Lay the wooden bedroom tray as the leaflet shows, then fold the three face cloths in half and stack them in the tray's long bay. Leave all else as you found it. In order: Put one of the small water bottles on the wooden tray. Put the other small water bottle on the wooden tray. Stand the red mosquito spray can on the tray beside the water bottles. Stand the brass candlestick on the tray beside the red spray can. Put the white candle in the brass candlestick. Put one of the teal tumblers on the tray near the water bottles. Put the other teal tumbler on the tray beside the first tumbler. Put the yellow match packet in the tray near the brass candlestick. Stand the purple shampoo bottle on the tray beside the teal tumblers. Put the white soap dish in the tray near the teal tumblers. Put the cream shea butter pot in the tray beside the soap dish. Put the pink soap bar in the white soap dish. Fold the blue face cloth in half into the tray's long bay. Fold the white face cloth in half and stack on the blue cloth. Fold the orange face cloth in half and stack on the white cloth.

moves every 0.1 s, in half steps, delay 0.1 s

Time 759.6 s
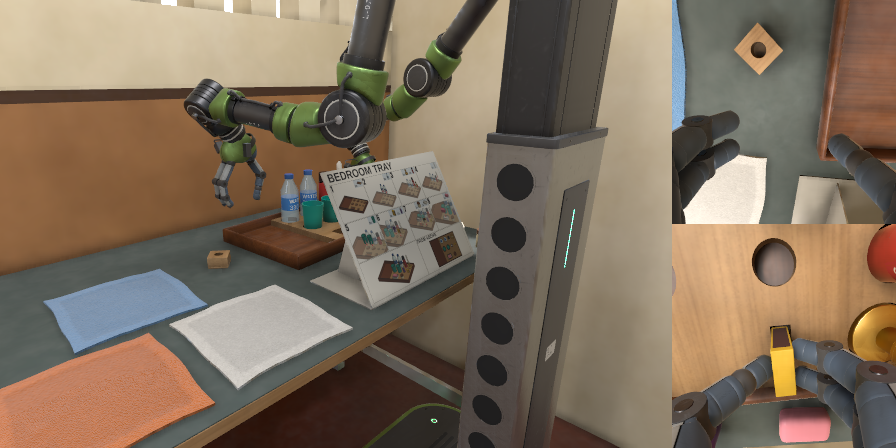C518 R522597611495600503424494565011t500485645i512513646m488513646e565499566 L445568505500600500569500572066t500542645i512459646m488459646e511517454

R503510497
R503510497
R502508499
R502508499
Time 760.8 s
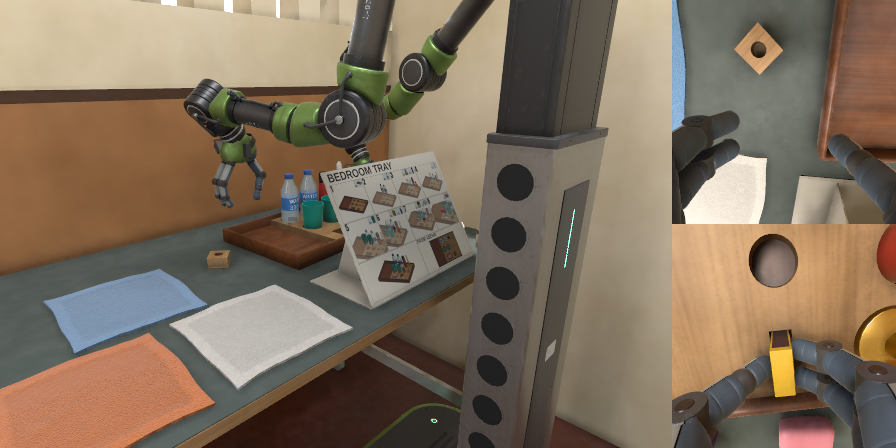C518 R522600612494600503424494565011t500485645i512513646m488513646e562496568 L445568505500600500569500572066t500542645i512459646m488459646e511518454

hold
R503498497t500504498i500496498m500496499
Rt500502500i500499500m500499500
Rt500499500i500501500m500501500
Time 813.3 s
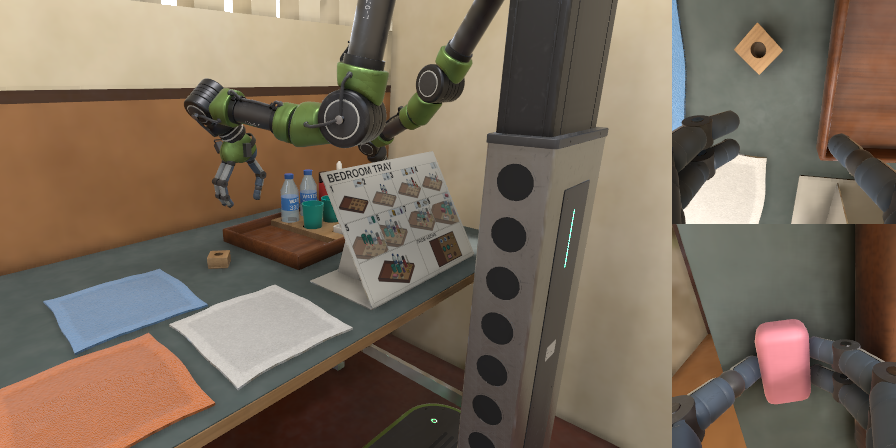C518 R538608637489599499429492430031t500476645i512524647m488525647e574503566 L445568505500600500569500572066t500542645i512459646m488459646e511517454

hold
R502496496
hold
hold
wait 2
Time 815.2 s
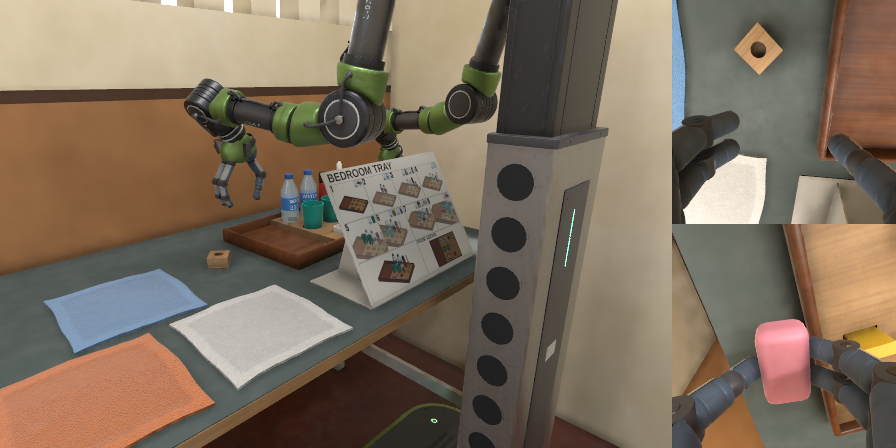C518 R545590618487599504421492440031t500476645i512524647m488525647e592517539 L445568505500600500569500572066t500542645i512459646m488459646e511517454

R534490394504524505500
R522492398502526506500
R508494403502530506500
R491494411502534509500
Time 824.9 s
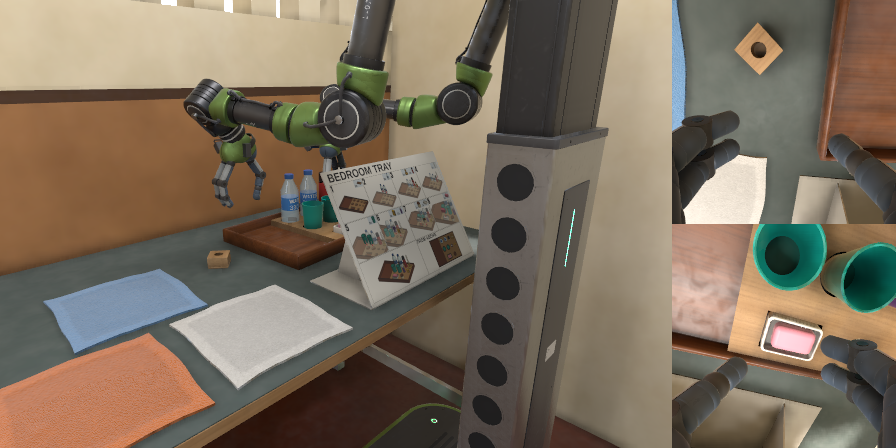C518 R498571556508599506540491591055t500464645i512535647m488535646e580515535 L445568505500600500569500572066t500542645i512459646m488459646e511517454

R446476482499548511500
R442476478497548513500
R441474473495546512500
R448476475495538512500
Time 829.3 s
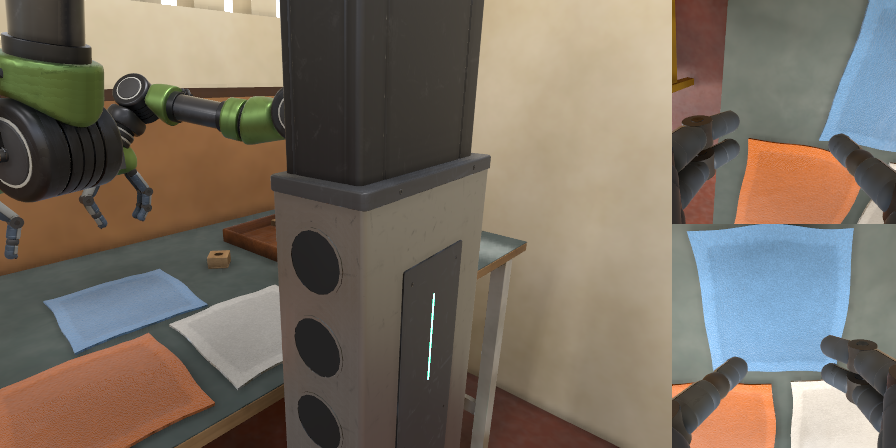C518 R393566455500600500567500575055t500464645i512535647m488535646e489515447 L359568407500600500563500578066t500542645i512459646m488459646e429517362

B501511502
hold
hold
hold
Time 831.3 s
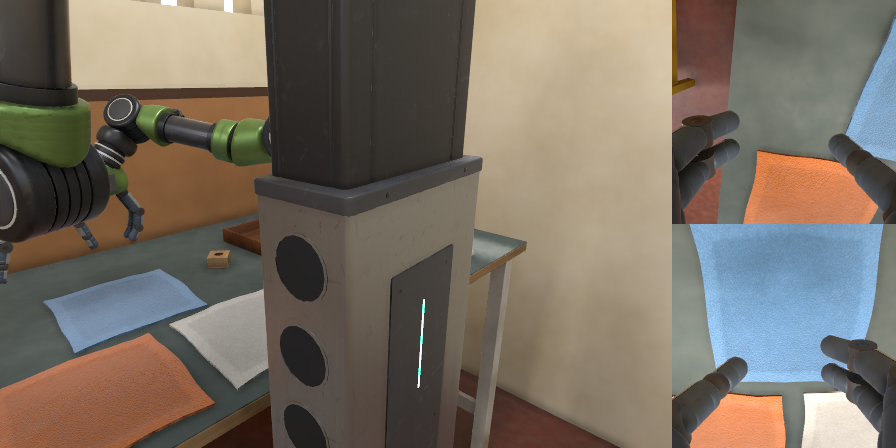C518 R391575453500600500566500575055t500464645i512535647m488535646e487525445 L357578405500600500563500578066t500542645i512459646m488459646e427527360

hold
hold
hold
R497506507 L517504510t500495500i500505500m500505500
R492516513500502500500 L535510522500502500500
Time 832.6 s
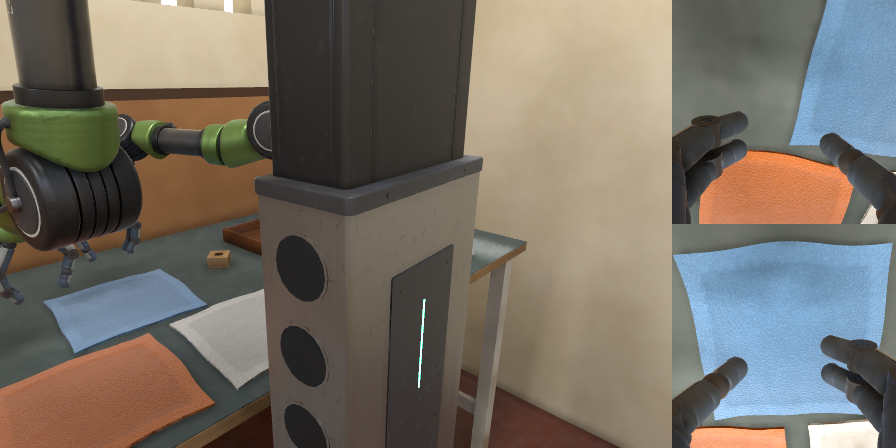C518 R384587462500600500569500572055t500464645i512535647m488535646e477521449 L379586421500600499567501574053t500536645i512465647m488465646e438529357

R474544533 L595534563
R476544532500506500500 L595534563501508502500
R479546526 L595534563
R483550524 L590536559503508501500
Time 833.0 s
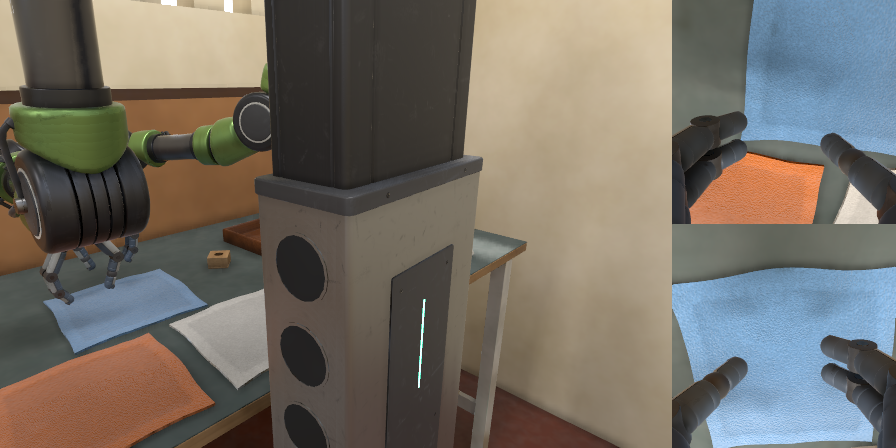C518 R379595468501600500572500570055t500464645i512535647m488535646e470517453 L395592432500600499570501571054t500536645i512465647m488465646e441529355

R487554516 L577550551502506499500
R492556510 L559564539
R498552504 L539568524
R501540502 L521560512
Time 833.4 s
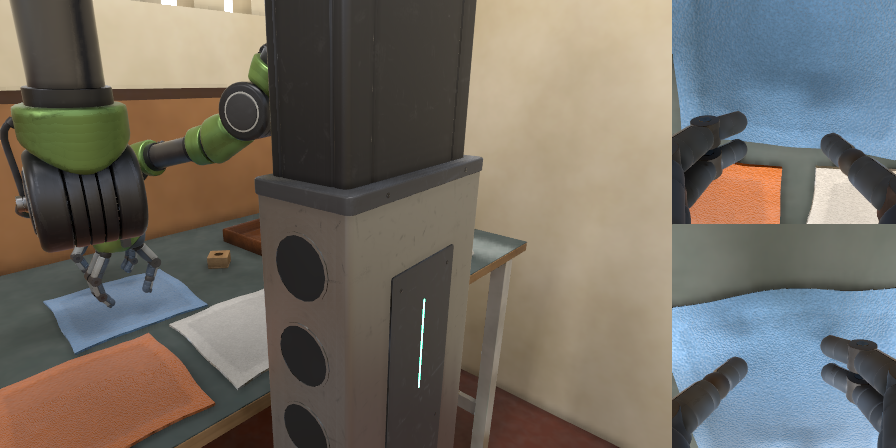C518 R377602470501600500572500569055t500464645i512535647m488535646e464513455 L405600438500600499572501569054t500536645i512465647m488465646e440529356

R502524499 L509540503
hold
hold
hold
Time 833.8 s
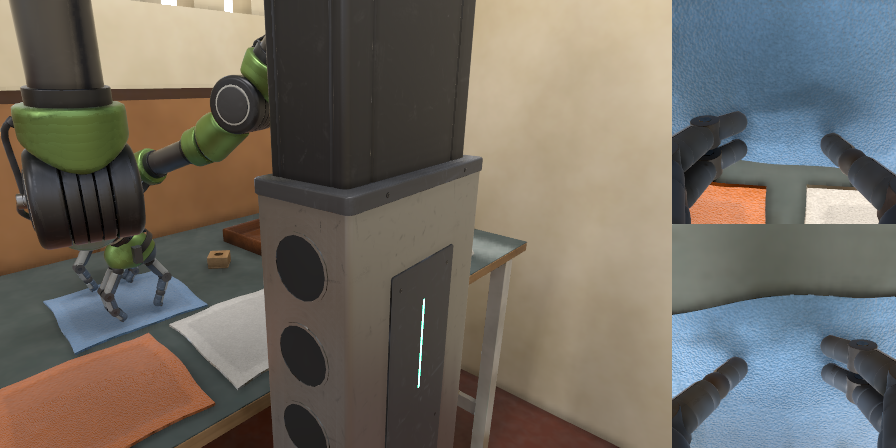C518 R377606470500600500572500569055t500464645i512535647m488535646e462511456 L406606439500600500572500569054t500536645i512465647m488465646e440529357

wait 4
R501498497
hold
hold
hold
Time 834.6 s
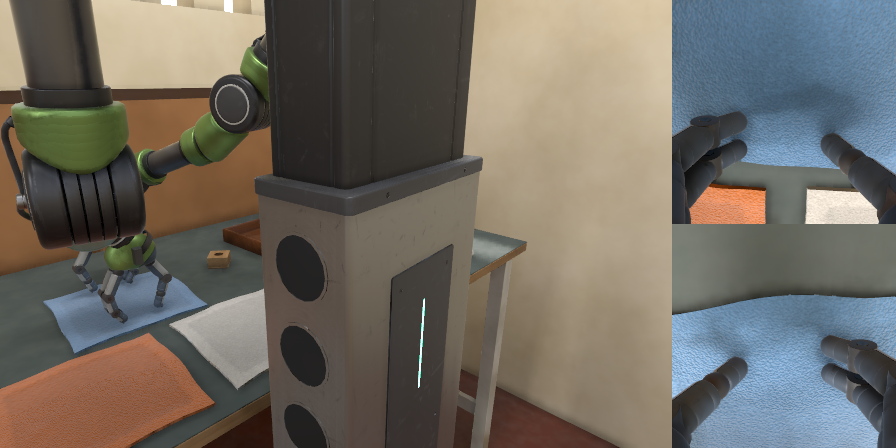C518 R377606470500600500572500569055t500464645i512535647m488535646e462511456 L406606439500600500572500569054t500536645i512465647m488465646e440529357

hold
R503502501 L502502499
R503508501 L502508499
R503514501 L502514499
R502516499 L500518500
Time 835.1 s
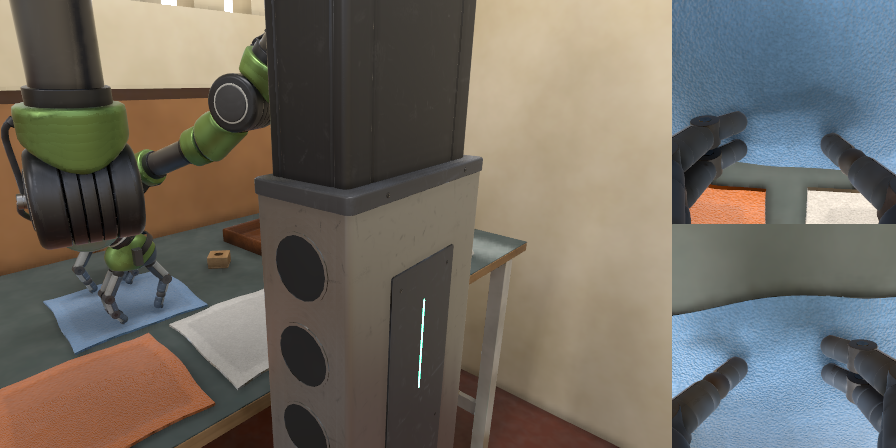C518 R377608470500600500572500569055t500464645i512535647m488535646e461510457 L406608439500600500572500569054t500536645i512465647m488465646e440529357

R502516499 L500516500
R502512499 L502514499
R502510499 L502510499
R504508499 Lm500499500
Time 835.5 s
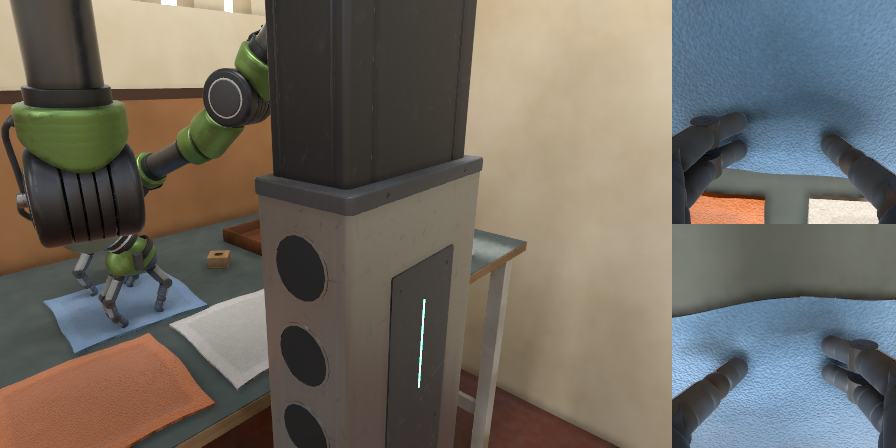C518 R376609470500600500572500569055t500464645i512536646m488536646e458508457 L406609439500600500572500569054t500536645i512465646m488465646e439529358

R503506501
Rt500499500
Lm500499501
hold
Rt500499501 Lt500501501i500500501
hold
Rt500498501m500499501
R504504499t500502500i500498500m500498500 L502506499t500497500i500502500m500502500
Rt500508499i500494500m500494500 Lt500492498i500506499m500506499
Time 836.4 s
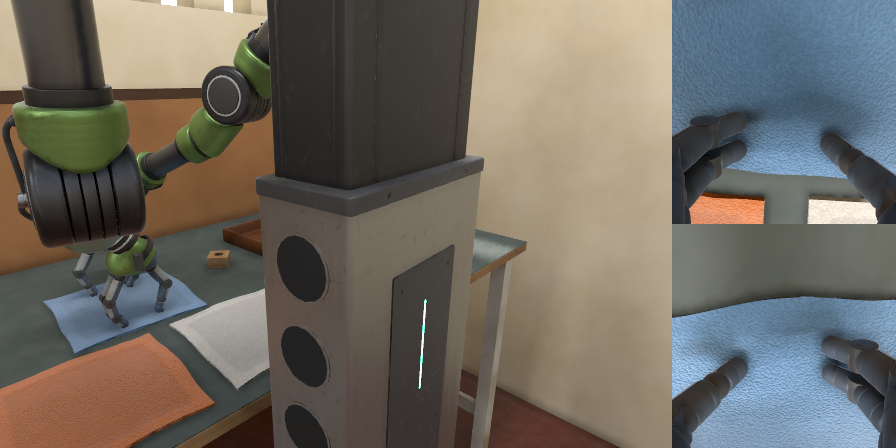C518 R377609470500600500572500569055t500464646i512536646m488536646e458508458 L406609439500600500572500569054t500536646i512464647m488465646e439529358

Rt500513498i500491499m500491499 L502504499t500488498i500509499m500509499
R502502499i500490499m500490499
Rt500516496i500486498m500486498 Lt500487497i500513498m500513498
R503502498t500510497 Lt500491498
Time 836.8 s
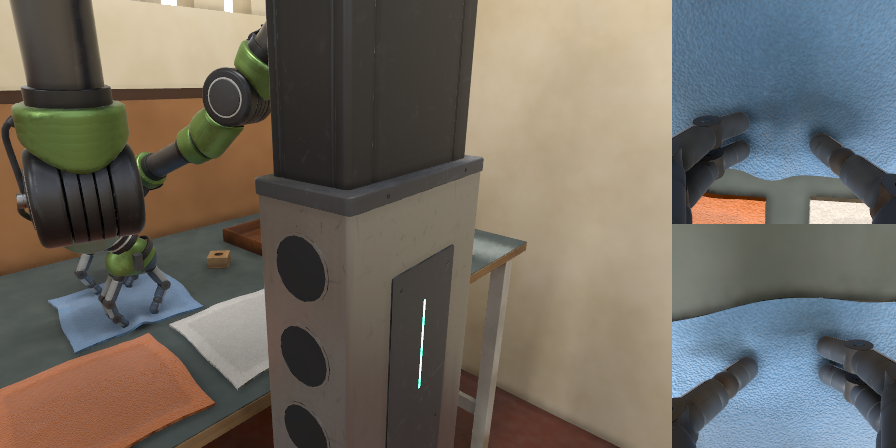C518 R376609470501600500572499569038t500475644i512530646m488530646e459508457 L406609439499600500572501570039t500525644i512468646m488469646e439529358

R503504498t500506499 Lt500494499i500510499m500510499
Rt500500501i500495500m500494500 Lt500499501
Rt500498502i500497500m500497500 L504504499t500501502i500504501m500503501
Rt500497502i500498501m500498501 Lt500502502i500503501
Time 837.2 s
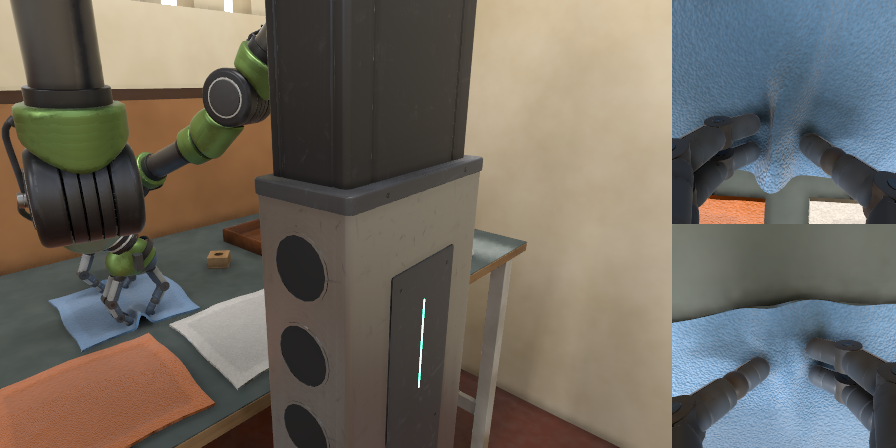C518 R377609470501600500572499569028t500480643i512525645m488525645e459508457 L406609439499600500572501569028t500520643i512475645m488475645e439529358

Ri500499501 Lt500503501
Rt500497501
Rt500497501i500499500m500498500 Lt500503501i500502500
Rt500495501i500501500m500499500 Lt500504501i500500501m500500501
Rt500494501i500502500m500501500 Lt500506501i500498500m500498500
R503502498t500494501m500502500 Lt500507501m500497500
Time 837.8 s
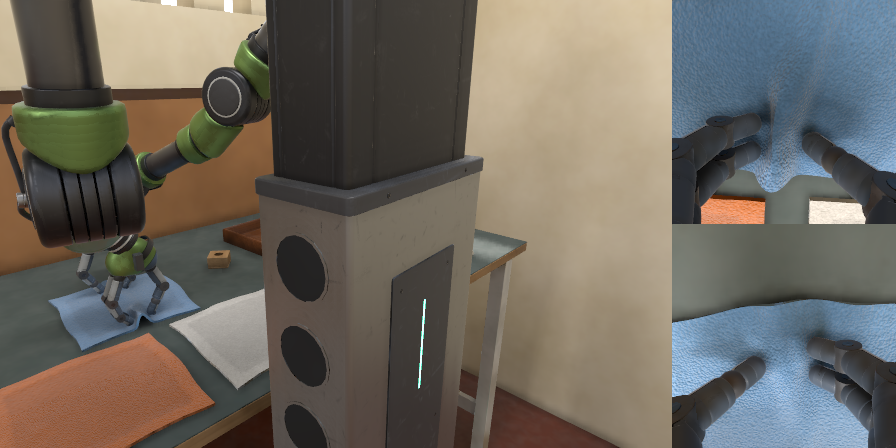C518 R376609470501600500572499569032t500476645i512525646m488526646e458508457 L406609439499600500572501569031t500523645i512475646m488475646e439529358

Rt500494501i500502501m500502501 L502504499t500507501i500497500m500497500
Rt500495501i500503501 Lt500506501m500496501
Rt500501500i500500501m500500501 L502504499t500500501i500500501m500500501
R503504498t500505499i500497500m500497500 Lt500495499i500503500m500502500
Rt500509498i500495499m500495499 Lt500491498i500506499m500505499
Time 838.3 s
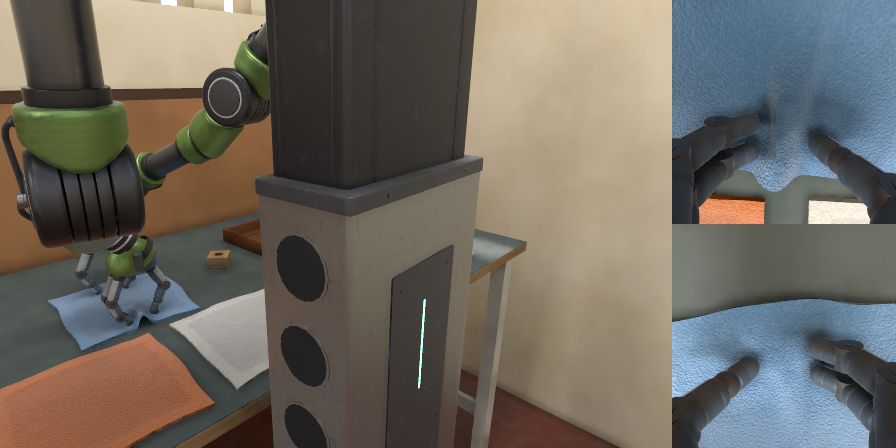C518 R376609470500600500572500569035t500474645i512526646m488526646e459508457 L406609439500600500572500569035t500526645i512474646m488475646e439529358

Ri500494499 Lt500490497m500506499
Rt500510497i500491498m500491498 Lt500488496i500510498m500510498
R503502498t500508498i500490498m500490498 Li500510498
Rt500512496i500486497m500486497 L504504499t500489497i500513497m500513497
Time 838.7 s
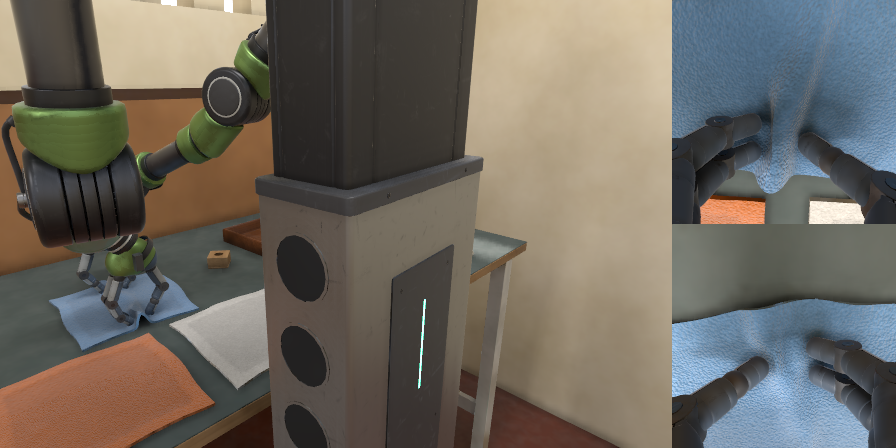C518 R377609470501600500572499569024t500483643i512523646m488524646e458508457 L406609439500600500572501569021t500516642i512477645m488478645e439529358

L504504499t500493499i500510498m500510498
Rt500509497i500489497m500489497 L504504499t500493498i500510498m500510498
R503502498t500504500i500493499m500493499 Lt500497500i500506499
R503502498t500500502i500496500m500498501 L504504499t500500501i500503500m500504500
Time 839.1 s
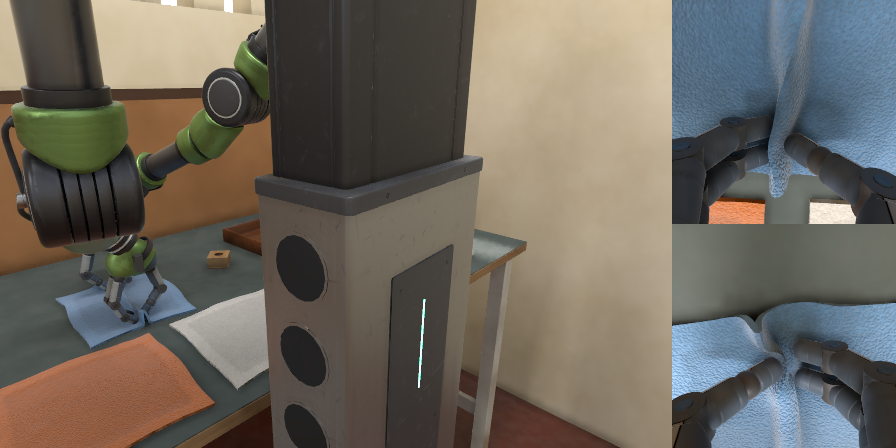C518 R377610470501600500572499569006t500491640i512514644m488514644e459508457 L406610439500600500572500569005t500508640i512486644m488486644e439529358

Rt500498502i500499500m500500501 Lt500503502i500500501m500501501
R503504498t500497502i500499501m500500501 Lt500504503i500499502m500500501
Rt500497502i500500501m500501501 Lt500505503i500499502m500500501
Rt500497502 Li500499501m500500501
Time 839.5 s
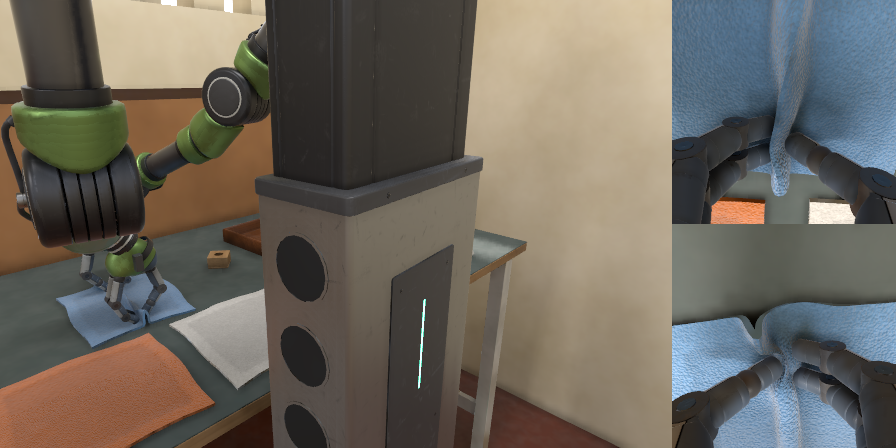C518 R376610470500600500572500569007t500490642i512514645m488514645e458508457 L406610439500600500572500569008t500511643i512486645m488485645e439529358

Rt500495502i500501501m500502501 Lt500505502i500498501m500499501
Rt500497501i500502501 Lt500503501m500498501
R503504498t500501500i500499500m500500501 Lt500499500i500501500m500501500
R503502498t500507498i500495499m500495499 Lt500494498i500505499m500505499
Rt500514494i500489497m500489497 Lt500487494i500511496m500511496
Rt500518491i500485494m500486494 Lt500483491i500515494m500515494
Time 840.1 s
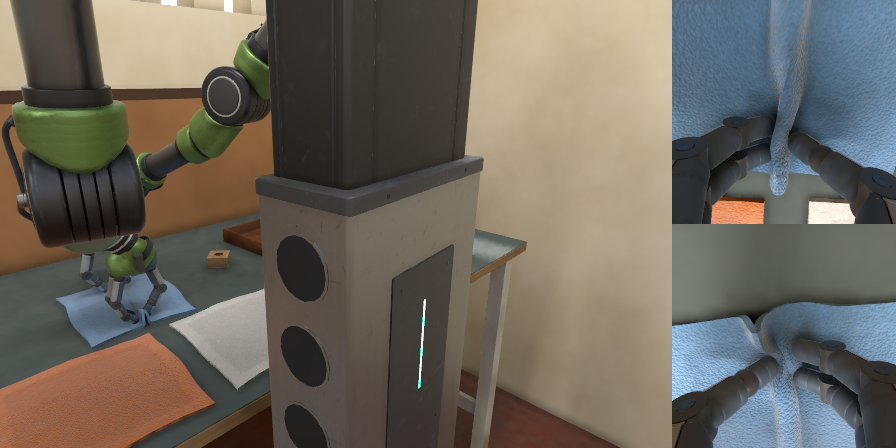C518 R376609470500600500572500569007t500490643i512514645m488513645e458508457 L406610439500600500572500569007t500510643i512486645m488486645e439529358

Ri500485494m500486494 L503504498t500485492
R503504498t500515492
Rm500487495 L504504499
R503502498
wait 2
L504506499
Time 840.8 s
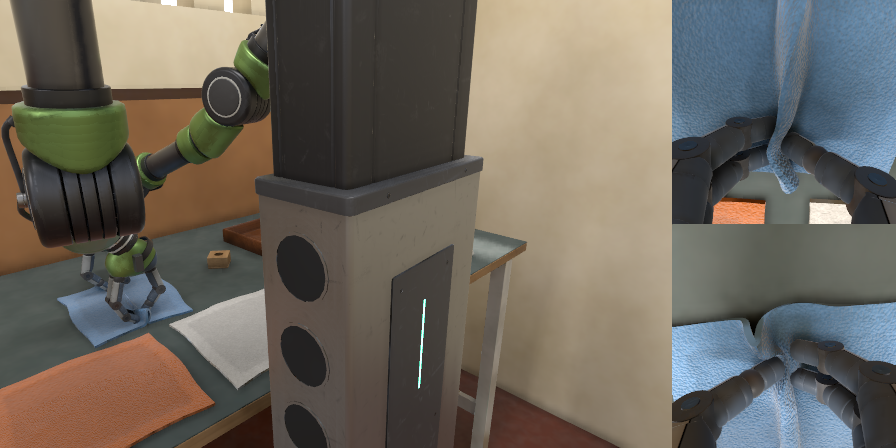C518 R377610470500600500572499569002t500492642i512513644m488511645e458508457 L406610439500600500572500569001t500506641i512489644m488488644e439529358

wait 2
R503498498 L504500499
R503490498 L504492499
R503482498 L504484499
R502472499i500486495 L504474499
R504462499 L503464498m500513496
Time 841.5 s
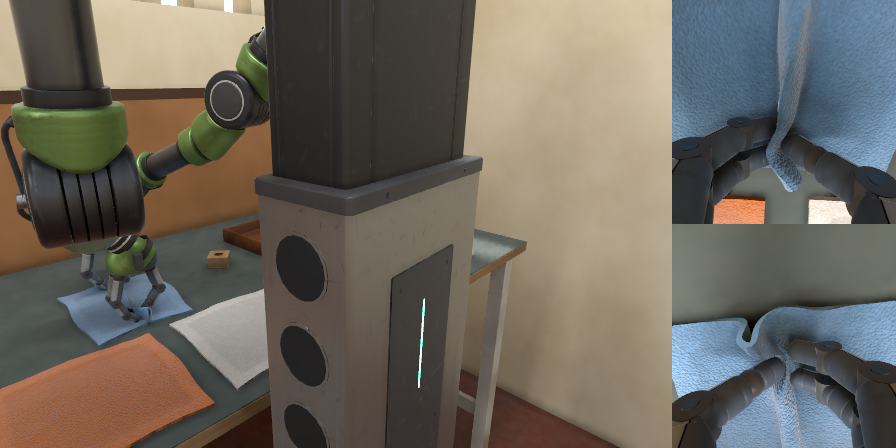C518 R377608470501600500572500569002t500492642i512511644m488511645e461510456 L406608439500600500572500569000t500506641i512489644m488488644e440529358

R503454501 L503456498
R504448499 L503450498i500512495
R503444501 L502444499
R503440501 L502440499m500512495
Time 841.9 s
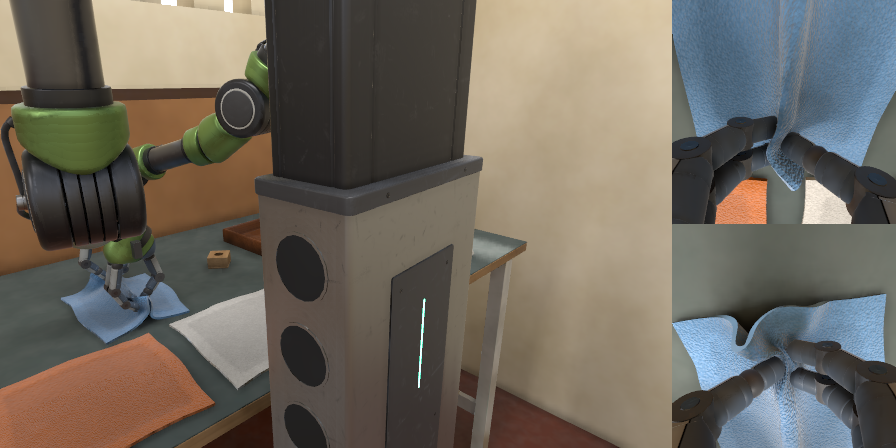C518 R377601470500600500572500569002t500492642i512511645m488511645e466514455 L406601439500600500572500569000t500506641i512490644m488489645e441529356

R503436501 L502436499
R504434499 L502434499
R503434498 L503434498
R504434499 L503434498
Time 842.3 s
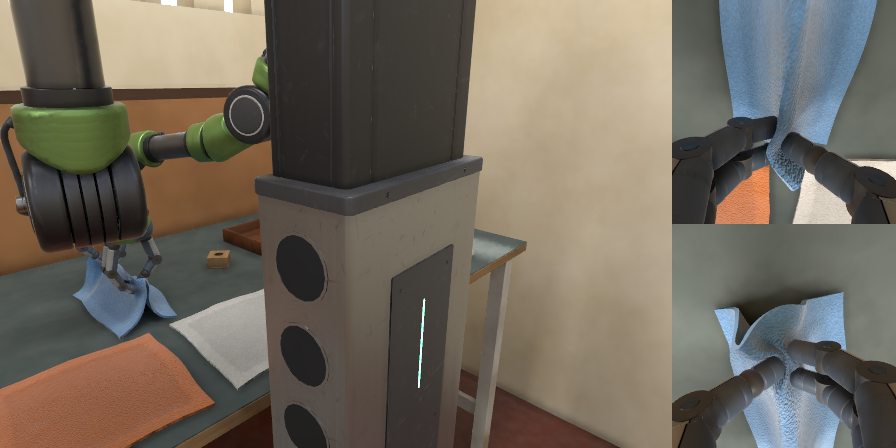C518 R377590470500600500572500569002t500492642i512511645m488511645e469516454 L406590439500600500572500569000t500506641i512490644m488489645e441529355

R502434499 L503434498500502500500
R502432499 L502434499
R502434499 L502434499
R503436501 L503438501
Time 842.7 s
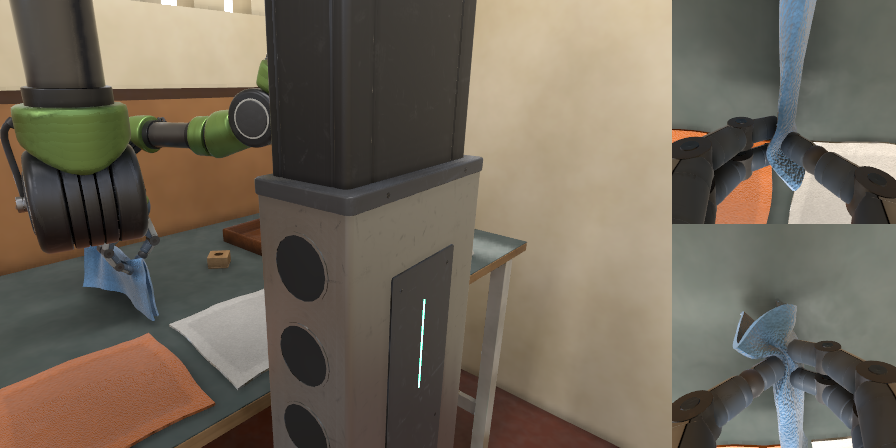C518 R377580470500600500572500569002t500492642i512511645m488511645e471517453 L406580439500600500573500569000t500506641i512490644m488489645e442529355

R503442501 L503442501
R504450499498502501500 L503450501
R503458498 L502458499
R502472499 L502472499
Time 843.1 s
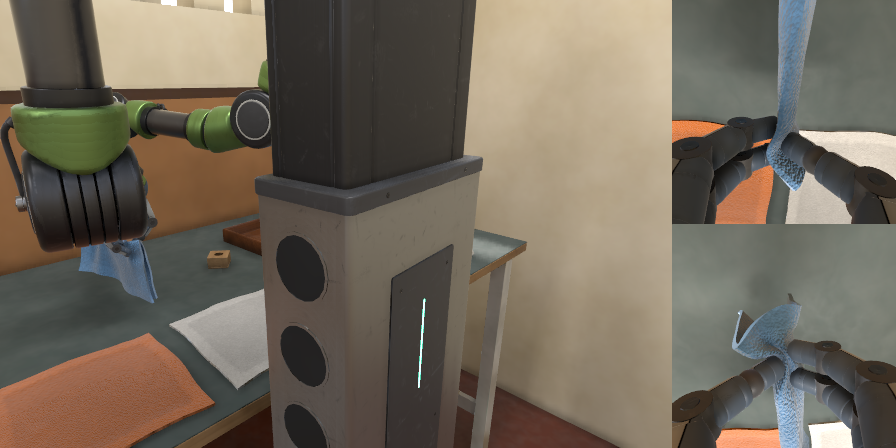C518 R377573470500600500573500569002t500492642i512511645m488511645e472518453 L406573439500600500573500569000t500506641i512490644m488489645e441529356

R502484499500500500500m500487495
hold
hold
hold
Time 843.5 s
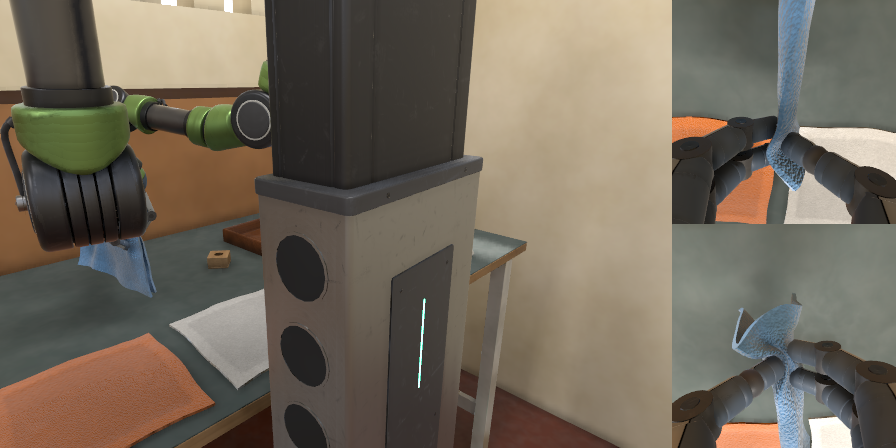C518 R377571470500600500573500569002t500492642i512511645m488510645e472518453 L406571439500600500573500569000t500506641i512490644m488489645e441529356

Rt500516492
hold
hold
Ri500486495
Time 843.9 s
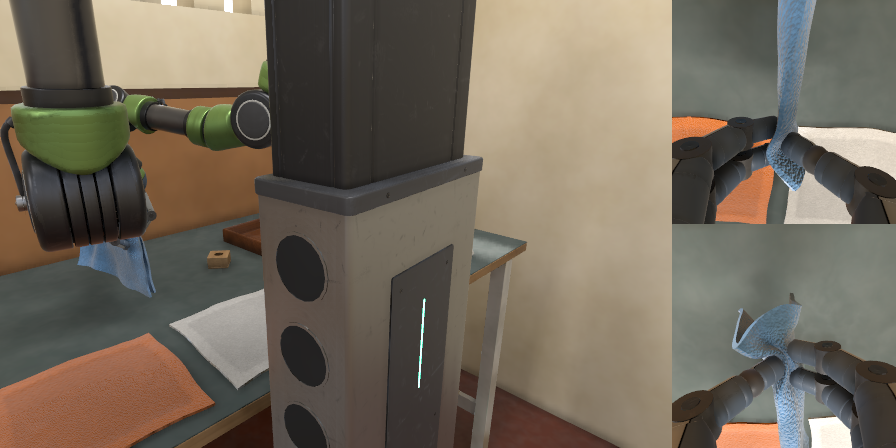C518 R377571470500600500573500569002t500492642i512511645m488510645e472518453 L406571439500600500573500569000t500506641i512490644m488489645e441529356

Rm500486494
hold
Ri500486494
hold
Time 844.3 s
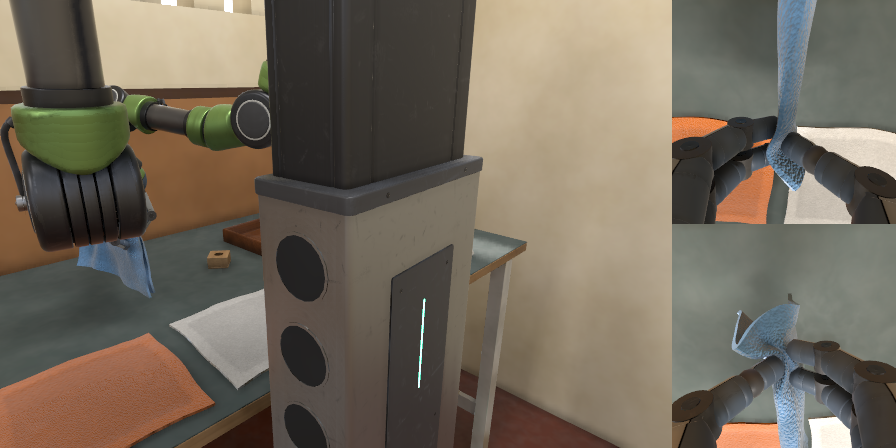C518 R377571470500600500573500569001t500492643i512510645m488510645e472518453 L406571439500600500573500569000t500506641i512490644m488489645e441529356

hold
hold
hold
hold
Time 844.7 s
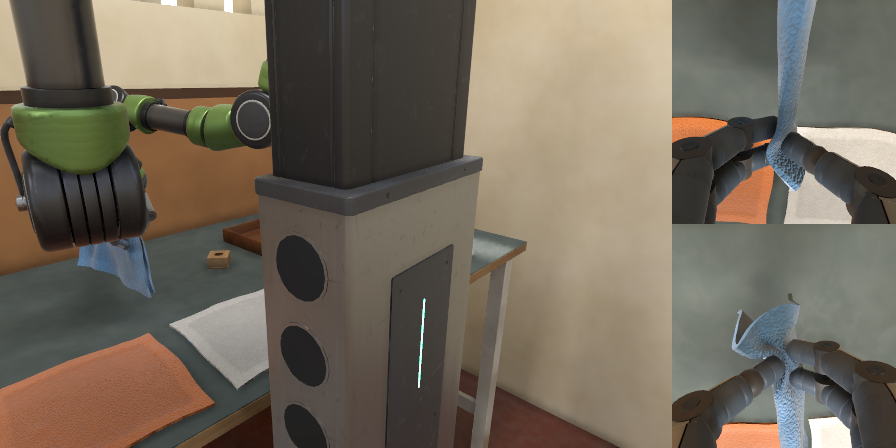C518 R377571470500600500573500569001t500492643i512510645m488510645e472518453 L406571439500600500573500569000t500506641i512490644m488489645e441529356

hold
hold
hold
hold
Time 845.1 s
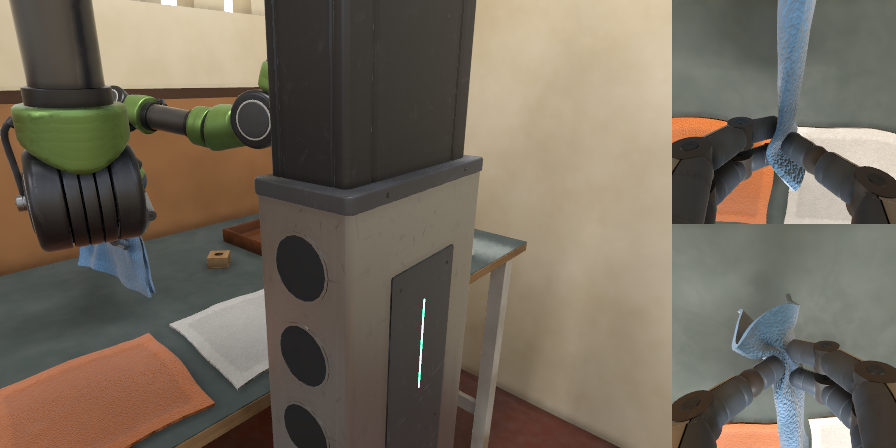C518 R377571470500600500573500569001t500492643i512510645m488510645e472518453 L406571439500600500573500569000t500506641i512490644m488489645e441529356

hold
hold
hold
hold
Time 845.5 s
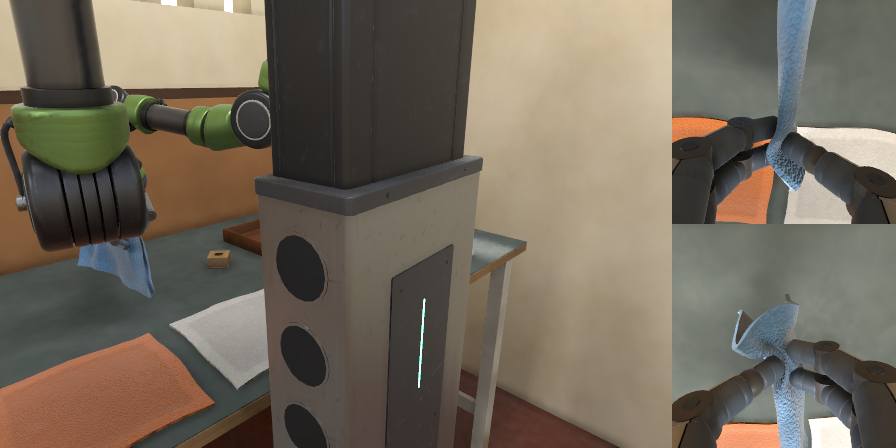C518 R377571470500600500573500569001t500492643i512510645m488510645e472518453 L406571439500600500573500569000t500506641i512490644m488489645e441529356

hold
B500496500
B499486500
B499474500
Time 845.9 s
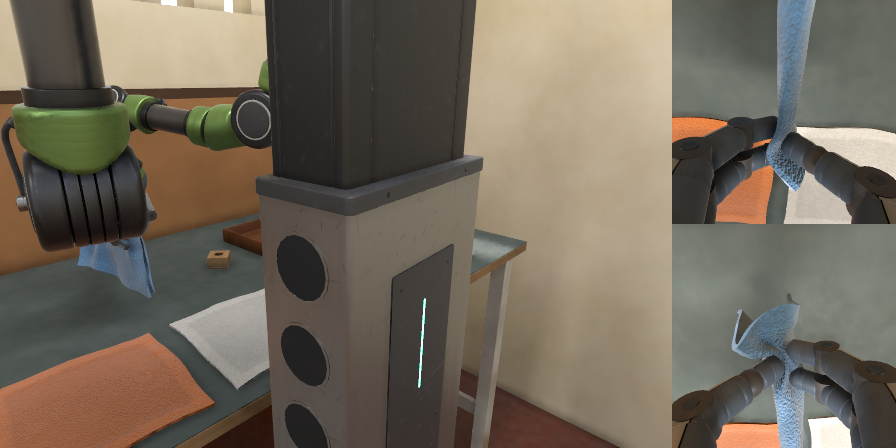C518 R378571471500600500573500569001t500492643i512510645m488510645e473518454 L407571440500600500573500569000t500506641i512490644m488489645e442529357

B498462500
B498452500
B498444500
B498438499
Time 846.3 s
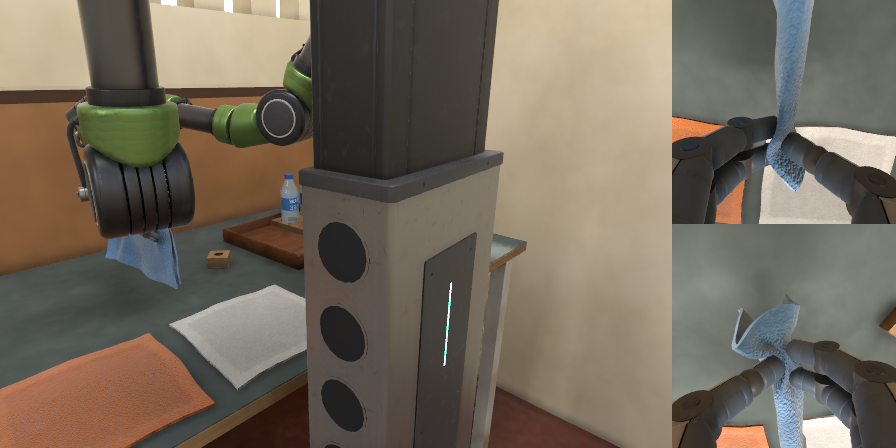C518 R392571485500600500573500569001t500492643i512510645m488510645e486518468 L421571454500600500573500569000t500506641i512490644m488489645e455529371

B497435499
B497433500
B497434500
B497436500
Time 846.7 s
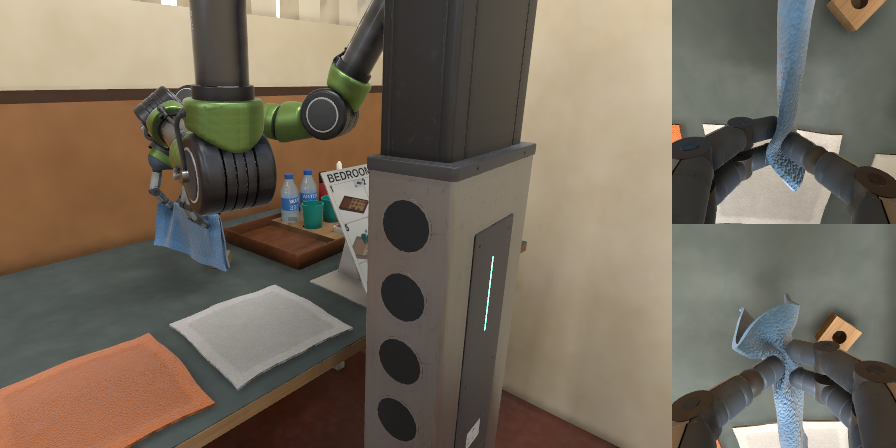C518 R410571505500600500573500569001t500492643i512510645m488510645e505518488 L439571475500600500573500569000t500506641i512490644m488489645e474529391

B497441500
B498448500
B498457499
B499468499
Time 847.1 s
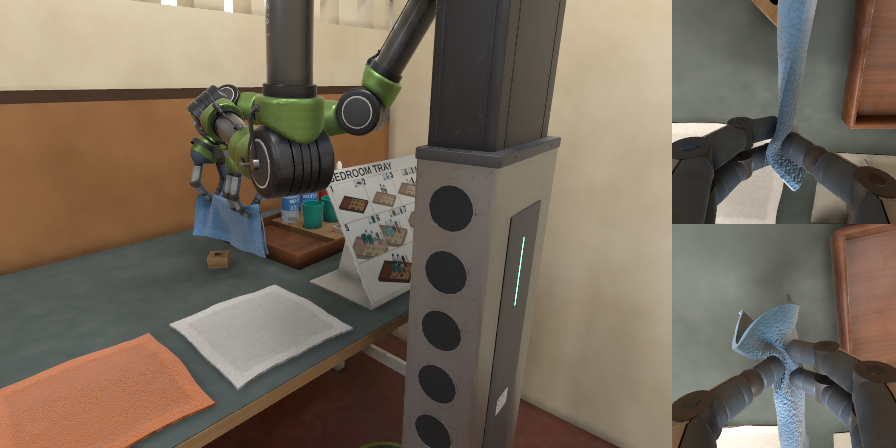C518 R428571524500600499573501569001t500492643i512510645m488510645e520518505 L457571493500600500573500569000t500506641i512490644m488489645e489529408

B499479500
L497500492502500499500 B500491501
hold
hold
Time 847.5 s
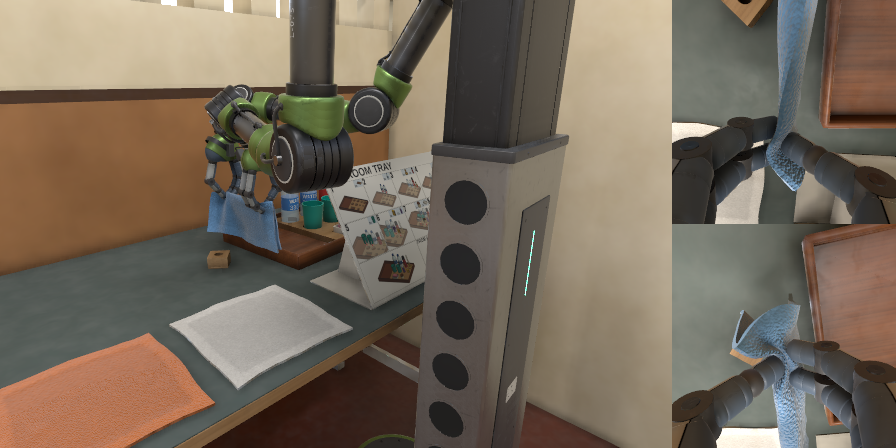C518 R429571525500600500573500569001t500492643i512510645m488510645e524517509 L459571495500600500573500569000t500506641i512490644m488489645e493529411

hold
hold
hold
hold
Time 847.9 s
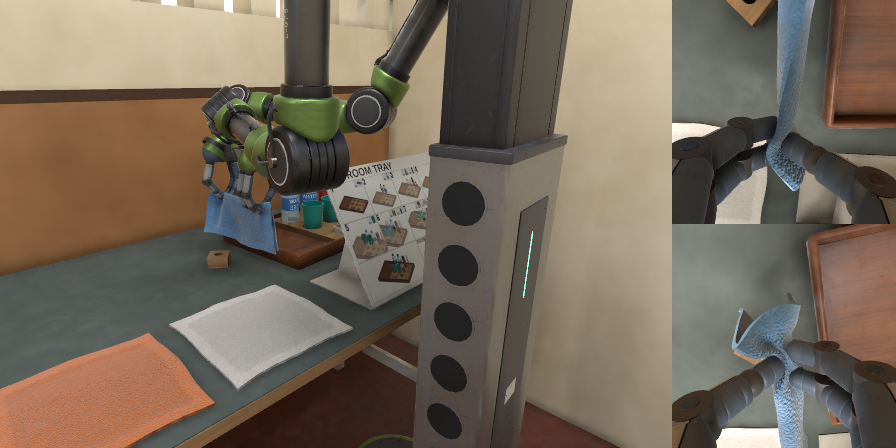C518 R429571525500600500573500569001t500492643i512510645m488510645e524518508 L458572495500600500573500569000t500506641i512490644m488489645e493529411

hold
hold
hold
hold
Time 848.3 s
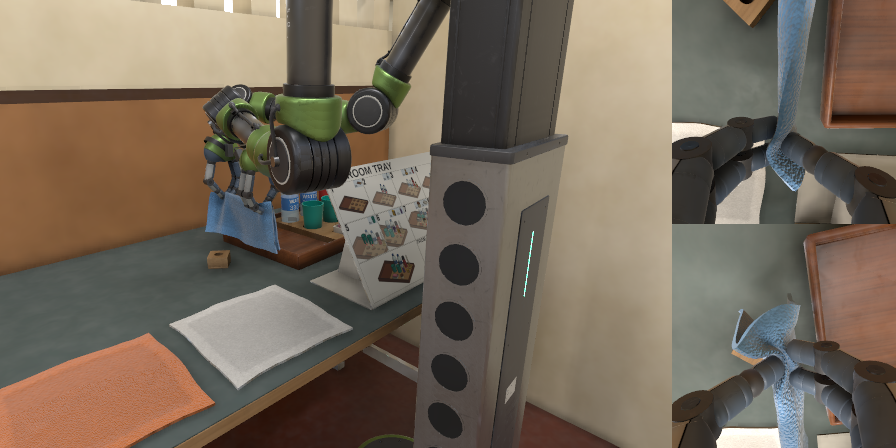C518 R429571525500600500573500569001t500492643i512510645m488510645e524518509 L459572495500600500573500569000t500506641i512490644m488489645e493529411

hold
hold
hold
hold
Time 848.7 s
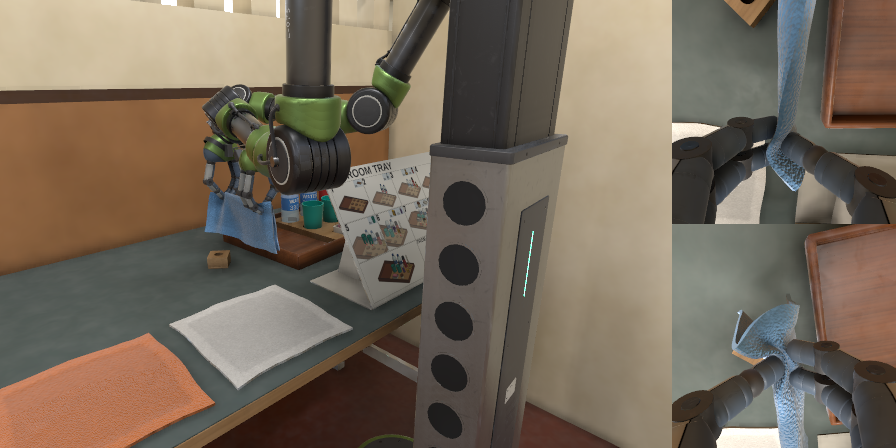C518 R429571525500600500573500569001t500492643i512510645m488510645e524518508 L459572495500600500573500569000t500506641i512490644m488489645e493529411

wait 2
R508498511503498498500 L511498512502498499500
R515500526507496495500 L519498528505496497500
R524500544509494492500 L533498550509494492500
R531500559512492489500 L541498566512492489500
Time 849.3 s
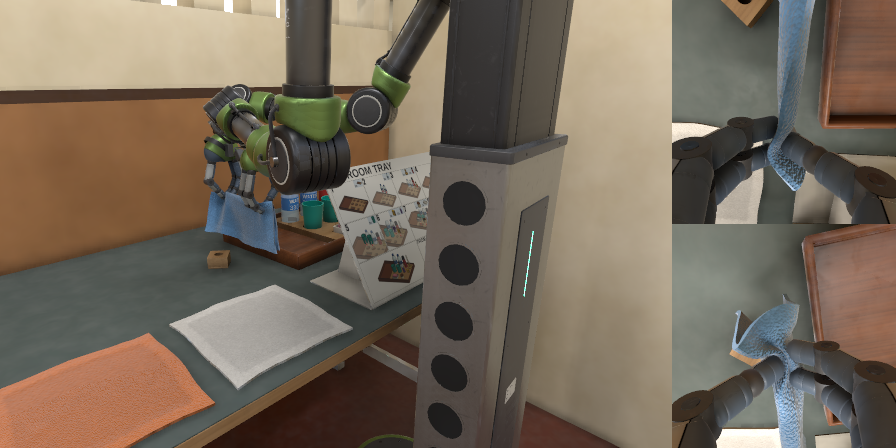C518 R431571528502600502571497570001t500492643i512510645m488510645e524517509 L461571498502600502572497570000t500506641i512490644m488489645e492529412

R538500569512492486500 L548500576512492486500
R542500571514490485500 L550500579514492485500t500486493i500512495
R545500571514492485500 L552500578514492485500
R544500570515492487500 L553500576515492487500
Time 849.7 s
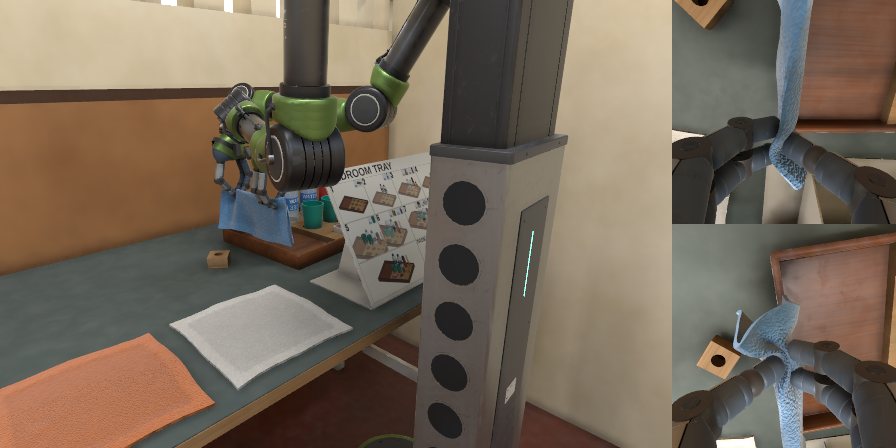C518 R436572538508599508568489572001t500492642i512510645m488510645e523517512 L467572509508599508568489572000t500507641i512490644m488489644e491529416

R545500568515494487500 L553502573515494487500
R547502567515494487500 L552502571517494486500
R548502566515496487500 L554502570517496486500
R550504565515498487500 L554504567517498486500
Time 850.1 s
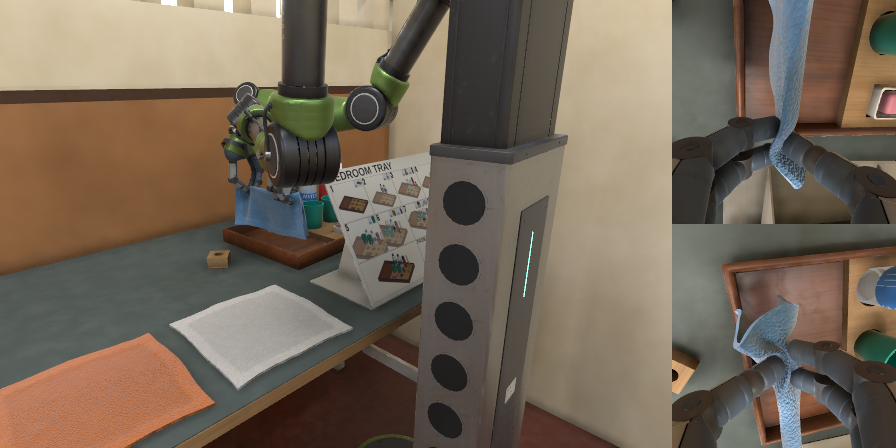C518 R444572550515597517564478573001t500493642i512511645m488510645e524516514 L476572522515597517564477573000t500506642i512490644m488489644e490528420

R552508564515498487500 L554508567515498487500i500512495
R553512563515500487500t500516492 L555514564515500487500
R553520563515500487500 L555522562515500487500
R554528560515500487500 L553528558516500489500m500512495
